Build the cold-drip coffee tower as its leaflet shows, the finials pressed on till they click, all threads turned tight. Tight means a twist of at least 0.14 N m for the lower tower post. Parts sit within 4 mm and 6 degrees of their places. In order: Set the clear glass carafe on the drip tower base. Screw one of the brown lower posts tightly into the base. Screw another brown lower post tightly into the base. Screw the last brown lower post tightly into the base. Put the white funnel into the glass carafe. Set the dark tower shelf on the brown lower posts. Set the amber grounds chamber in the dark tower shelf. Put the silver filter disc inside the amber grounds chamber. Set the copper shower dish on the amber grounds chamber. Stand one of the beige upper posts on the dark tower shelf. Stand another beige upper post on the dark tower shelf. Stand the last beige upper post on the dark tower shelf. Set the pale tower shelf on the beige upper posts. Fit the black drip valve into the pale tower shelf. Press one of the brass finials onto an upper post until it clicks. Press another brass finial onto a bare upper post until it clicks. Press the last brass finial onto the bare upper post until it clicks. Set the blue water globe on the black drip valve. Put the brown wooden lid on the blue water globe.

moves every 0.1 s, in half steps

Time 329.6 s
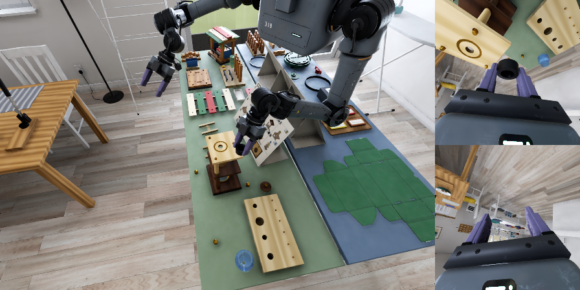C552 R422631425444571456579529446073e452596529 L514661368467591474561500421042e613648404

L408500571499522502500
L422500559500518500500
L436500549502514501500
L457502536502510501500
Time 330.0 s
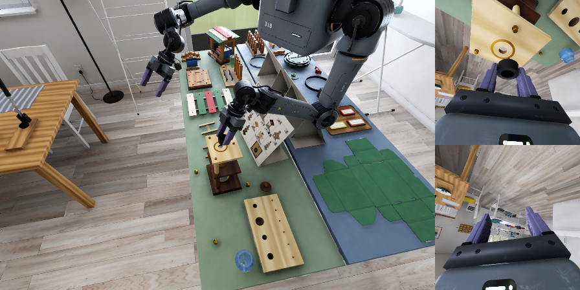C552 R422631425444570456579529446073e452596529 L498661381464591479551500414042e601647401

L475504519500506500500
L489512507
L497518503
L502514501
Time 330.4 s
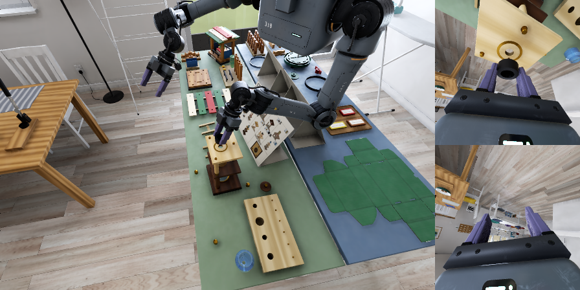C552 R422631425444571456579529447073e452596529 L495664383463591479549500413042e599647400

hold
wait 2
L500502500
L500506500
L500510500
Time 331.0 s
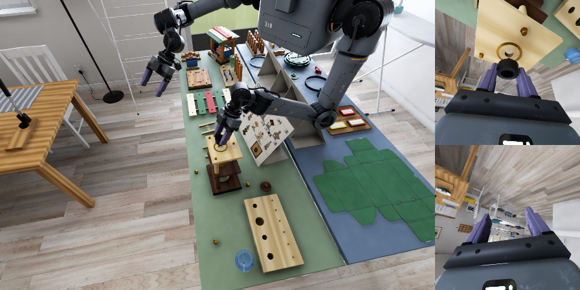C552 R422631425444571456579529446073e452596529 L496665382463591479549500413042e600647400

L500512500
L500512500
L500510500499500502500
L499510502
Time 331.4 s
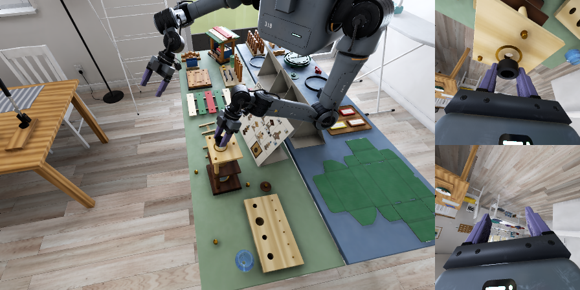C552 R422631425444571456579529446073e452596529 L496667382463590479549500413042e601647399

L499510502
L500510500
L501510498
L500510500
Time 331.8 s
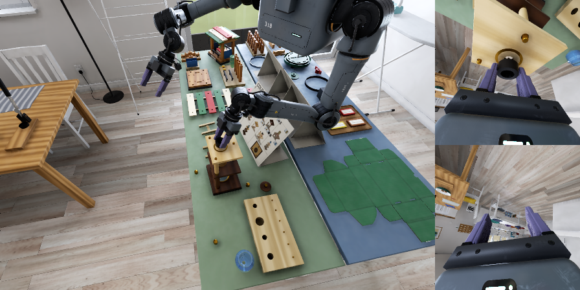C552 R422631425444571456579529446073e452596529 L496670383463590479549500413042e602647399

L500510500
L500510500
L500512500
L500510500
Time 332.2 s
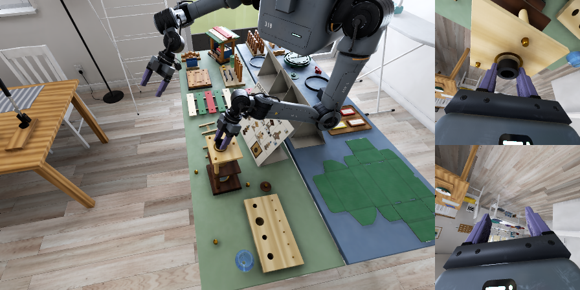C552 R422631425444571456579529446073e452596529 L496672383463590479549500413042e603647398

L500510500
L500508500
L500504500
hold
hold
L500504500500500500514
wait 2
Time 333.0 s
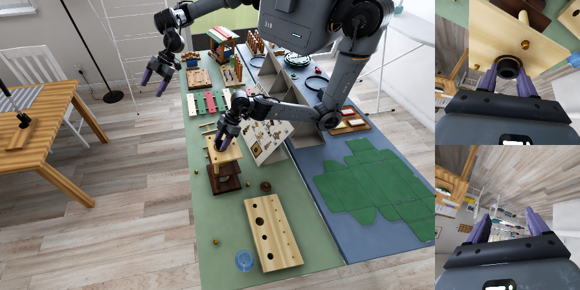C552 R422631425444571456579529446073e452596529 L496674383463590479549500413042e604647398

hold
hold
hold
hold
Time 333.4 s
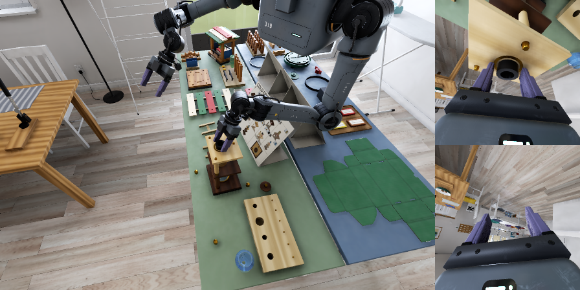C552 R422631425444571456579529446073e452596529 L496674383463590479549500413056e604647398

hold
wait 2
L500488500
L500472500
L500452500
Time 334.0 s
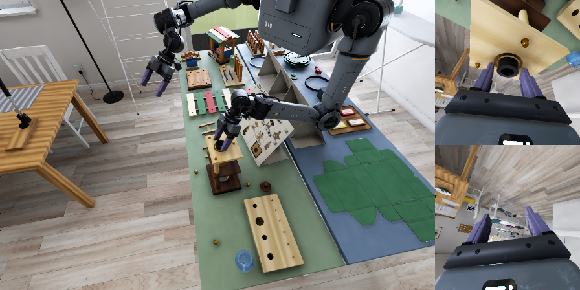C552 R422631425444571456579529446073e452596529 L496671383463590479549500413056e603647398

L498440499
L498450499
L500468500
L502484501
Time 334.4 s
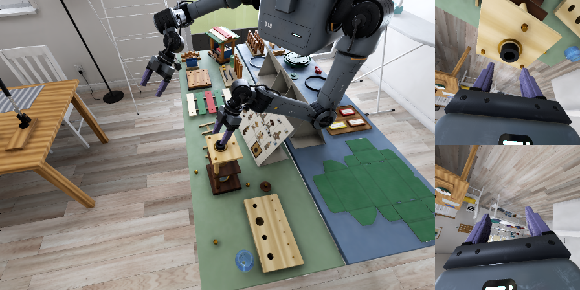C552 R422631425444571456579529446073e452596529 L495661383462590479549500413056e599647400

L500496500
hold
hold
hold
B501494500
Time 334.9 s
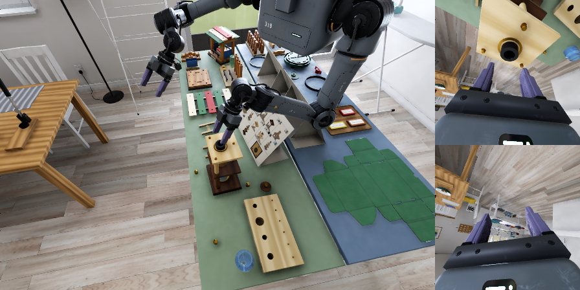C552 R422631425444571456579529446073e452596529 L496660383463590479549500413056e599647400

B502485500
B503474500
B504464500
B505455500
